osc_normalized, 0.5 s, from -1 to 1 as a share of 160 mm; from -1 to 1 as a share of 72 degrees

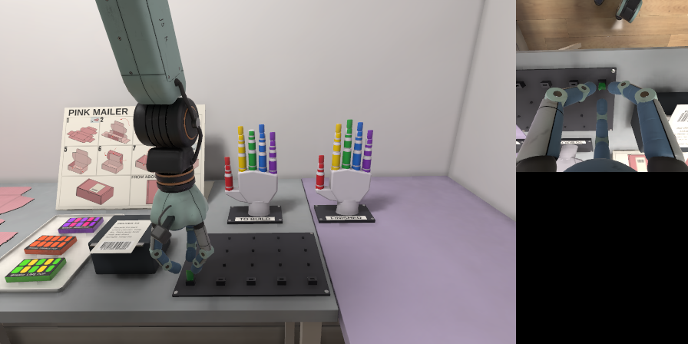R 305 71 58, 1 0 -100, 4 100 0, 22, tips 0 -19 147, 17 10 147, -17 10 146. Base. Camera -16 -276 400, 80 48 -36, 51 -86 -3

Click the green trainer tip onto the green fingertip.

[-0.001, -0.002, -0.102, 0.000, 0.000, 0.000, 0.69, 0.000, 0.000, 0.000, 0.000, 0.000, 0.000, 0.000, 0.000, 0.000, 0.000, 0.000, 0.000]
